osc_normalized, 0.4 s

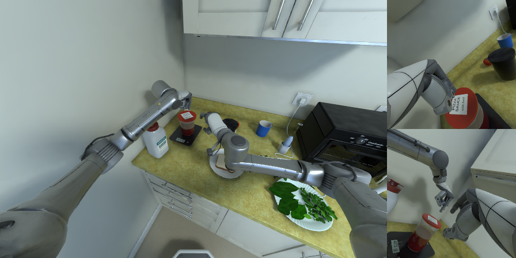R 641 -48 250, 70 30 -65, 60 26 76, 28, tips 14 20 134, 16 82 135, 7 47 80, -11 43 71. L 804 31 236, 24 -16 -96, -77 56 -29, 0, tips 22 -48 87, 19 -52 135, 6 -47 81, -11 -43 72. Base. Head 0 41. Camera 142 0 655, 75 0 -66, 0 -100 0

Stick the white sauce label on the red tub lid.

[-0.143, -0.175, 0.046, -0.018, 0.041, -0.083, 0.11, -0.006, -0.050, -0.006, 0.000, 0.053, 0.000, 0.000, 0.000, 0.000, 0.000, 0.000, 0.000, -0.197, -0.056, 0.174, -0.089, -0.191, 0.241, 1.00, 0.000, 0.000, 0.000, 0.000, 0.000, 0.000, 0.000, 0.000, 0.000, 0.000, 0.000, 0.000, 0.000, 0.000, 0.000, 0.000, 0.000]
